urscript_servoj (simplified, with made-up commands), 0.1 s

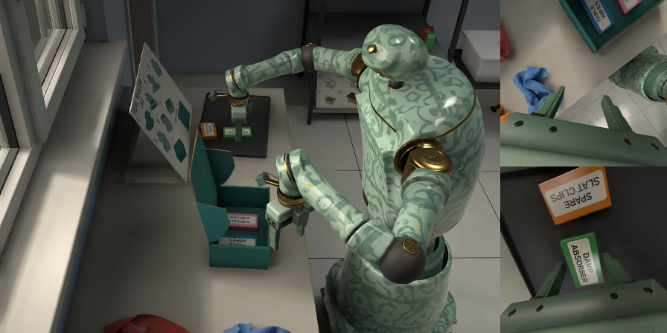R joints 60 63 -49 103 108 -114 74, 505 -377 739, -1 0 -100, -6 -100 0, 69. L joints 110 66 -78 122 144 -127 43, 455 298 919, 0 -1 -100, -85 -53 0, 69. Torso joints 174. Base. Camera 688 1274 1941, -11 -77 -63, -99 11 4
right: servoj([1.0547, 1.0956, -0.8584, 1.7999, 1.8892, -1.9810, 1.2831])
right: rq_move(96)
left: servoj([1.9164, 1.1590, -1.3632, 2.1218, 2.5069, -2.2107, 0.7467])
left: rq_move(96)
set_torso([0.174])
set_base([0.000, 0.000, 0.0000])

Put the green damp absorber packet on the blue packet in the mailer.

right: servoj([1.0574, 1.0947, -0.8598, 1.8001, 1.8925, -1.9846, 1.2865])
right: rq_move(105)
set_base([0.000, 0.000, 0.0001])
